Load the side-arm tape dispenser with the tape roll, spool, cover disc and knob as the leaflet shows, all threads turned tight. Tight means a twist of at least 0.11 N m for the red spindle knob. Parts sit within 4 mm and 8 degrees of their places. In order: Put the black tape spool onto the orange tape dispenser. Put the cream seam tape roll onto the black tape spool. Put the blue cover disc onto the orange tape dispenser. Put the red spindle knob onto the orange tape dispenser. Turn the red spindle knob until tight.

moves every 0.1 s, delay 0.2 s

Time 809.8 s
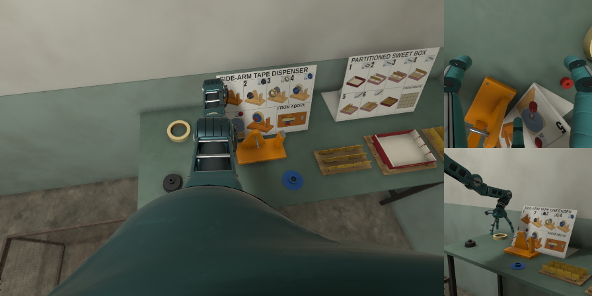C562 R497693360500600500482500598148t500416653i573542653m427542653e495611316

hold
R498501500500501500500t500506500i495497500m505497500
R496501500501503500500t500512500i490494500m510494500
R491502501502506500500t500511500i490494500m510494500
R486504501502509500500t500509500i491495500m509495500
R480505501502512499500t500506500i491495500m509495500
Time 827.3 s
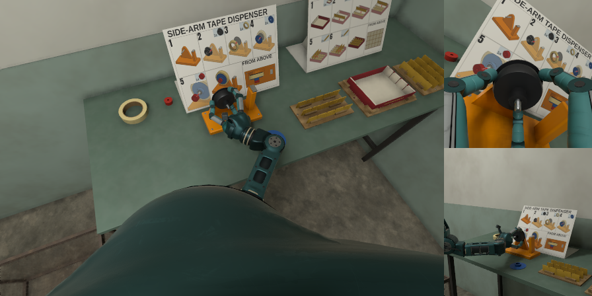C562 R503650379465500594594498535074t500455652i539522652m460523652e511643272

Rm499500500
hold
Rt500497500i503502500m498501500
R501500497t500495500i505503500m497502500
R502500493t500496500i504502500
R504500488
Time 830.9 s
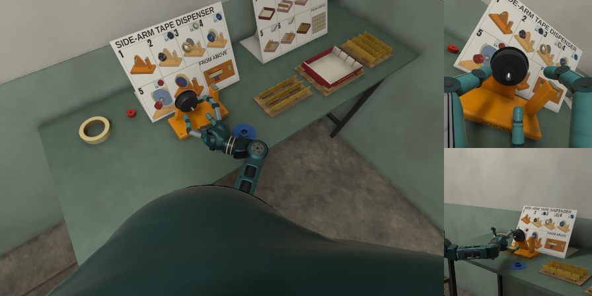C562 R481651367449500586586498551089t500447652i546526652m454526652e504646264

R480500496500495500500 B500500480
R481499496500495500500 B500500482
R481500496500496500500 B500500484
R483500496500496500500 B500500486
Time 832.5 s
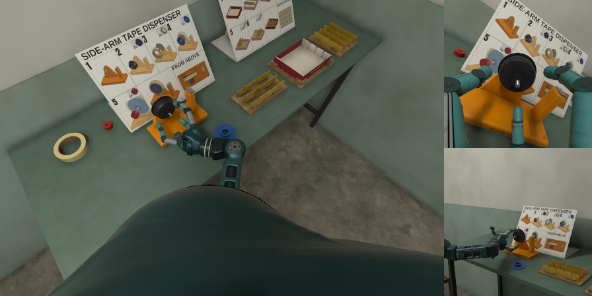C562 R459650360436500577577498564089t500447652i546526652m454526652e500646262

R503500487 B514500501
R503500486 B515500500
R502500485 B516500500
R502500485 B516500500
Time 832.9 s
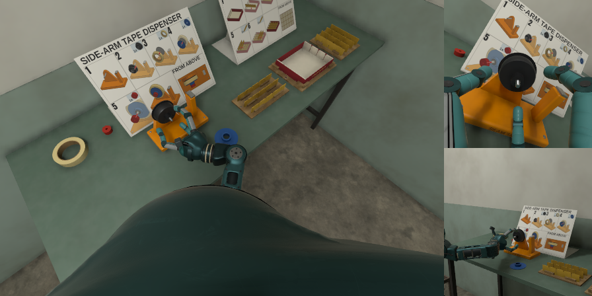C562 R460650355436500577577498564089t500447652i546526652m454526652e499647257

R503500486 B515500500
R503500487 B514500500
R502500487 B513500500
R502500489 B511500500
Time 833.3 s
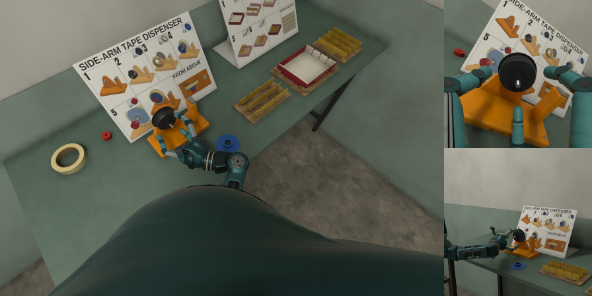C562 R461651348436500577577498564089t500447652i546526652m454526652e498648250

R502500491 B509500500
R501499493 B507500500
R500499495 B505500500
R500500497
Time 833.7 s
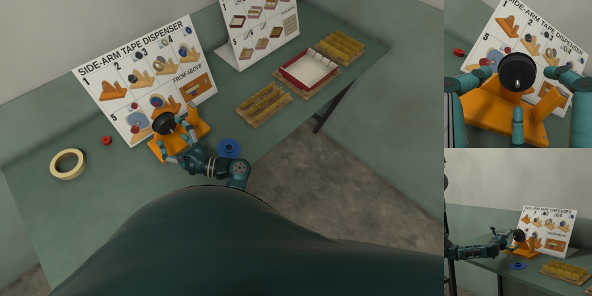C562 R462651343436500577577498564089t500447652i546526652m454526652e498648246

hold
hold
hold
hold
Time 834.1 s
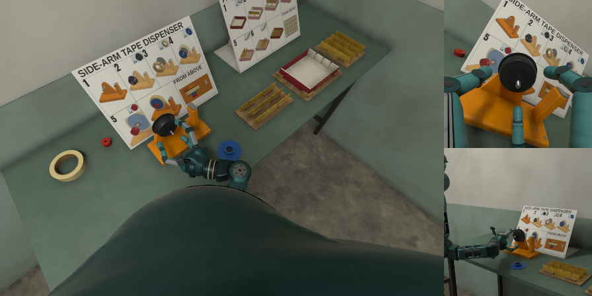C562 R462651342436500577577498564089t500447652i546526652m454526652e497648245

hold
R497498499499500499500t500494500i505503500m495503500
R494496497497501498500t500489500i510506500m490506500
R488494495494502496500t500485500i514508500m487508500
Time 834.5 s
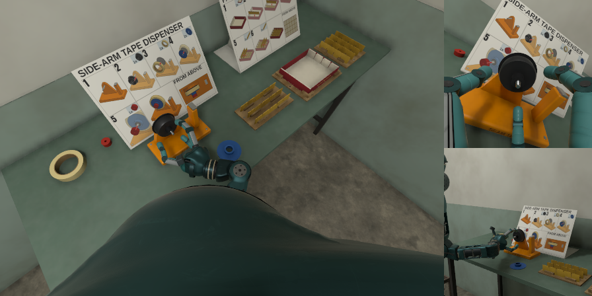C562 R462651342436500577577498564090t500447652i546526652m454526652e497648245

R482492493491502495500i510506500
R475491491488502493500
R471491491486503492500
R468493491484503493500
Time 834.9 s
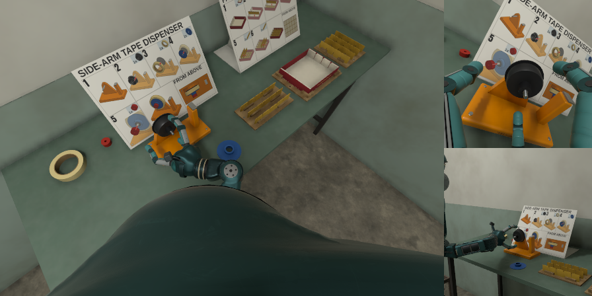C562 R456648340438513578578499562120t500432652i559534652m441534652e497648241

R466495491483503493500
R464498492483503493500
R463500494482503493500
R462502495482503493500
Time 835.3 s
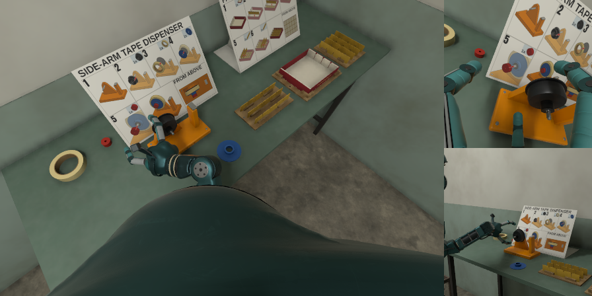C562 R442646336445538575582504558121t500431652i560534652m440534652e498648241

R461503495482504493500
R460504496482505494500
R460504497483506494500
R459505497483506493500
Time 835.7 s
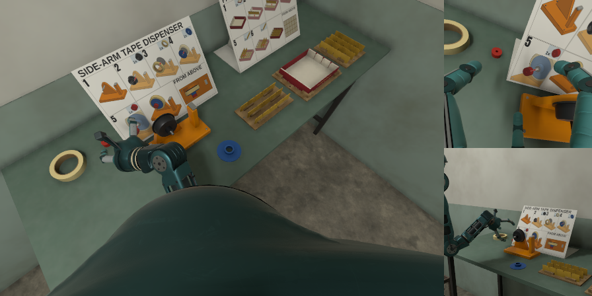C562 R425648334455562565586510550121t500431652i560534652m440534652e494647253

R459505497483507493500
R459506497483507493500
R459506497483507493500
R459507498484507493500
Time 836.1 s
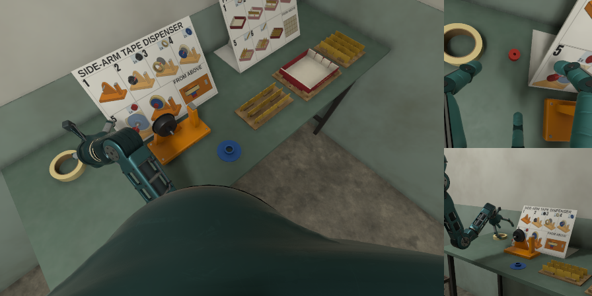C562 R408651332468580551592512538121t500431652i560534652m440534652e480644267

R460507498484507493500
R462507498484507493500
R463506498485507494500
R465506498486506494500
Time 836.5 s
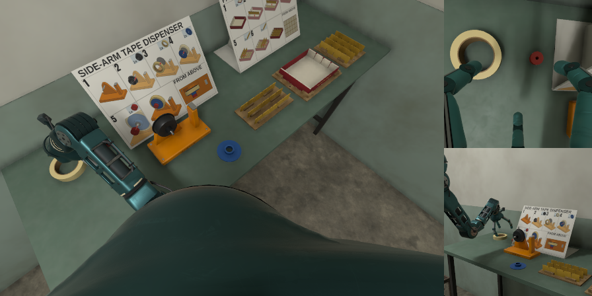C562 R391654331483593531596509525121t500431652i560534652m440534652e463634277

R467507498487506494500
R471506498488506495500
R474505498490506497500
R480504498492505498500
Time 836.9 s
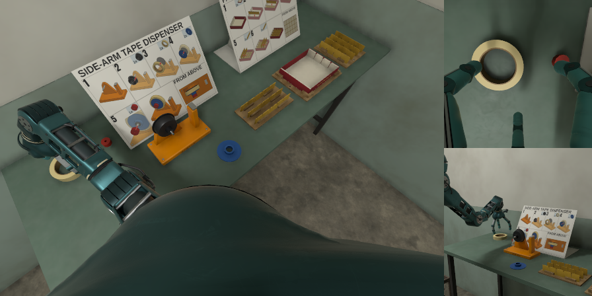C562 R376657329495599512599503514121t500431652i560534652m440534652e448620285

R485503498494504499500
R489502499497503499500
R493501499
R497500499499501500500
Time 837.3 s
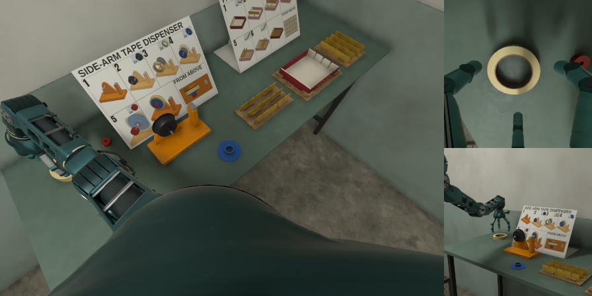C562 R368659328500600501600500506121t500431652i560534652m440534652e439608289

R500500500
hold
hold
R500504500
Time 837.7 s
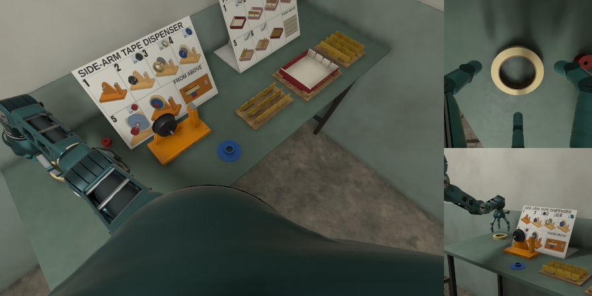C562 R367659328500600500600500505121t500431652i560534652m440534652e438605290

R500510500
R500516500501499500500
R499521500
R499522500
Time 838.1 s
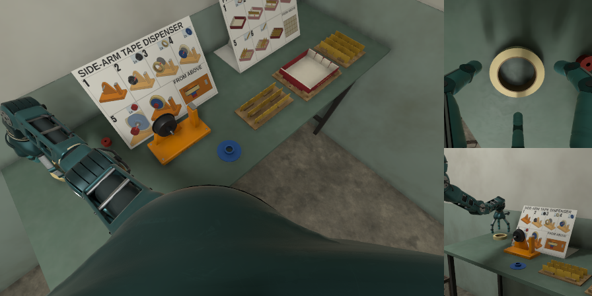C562 R367662328500600500600500505121t500431652i560534652m440534652e438605290

R500519500
R500515500
R500512500
R500507501
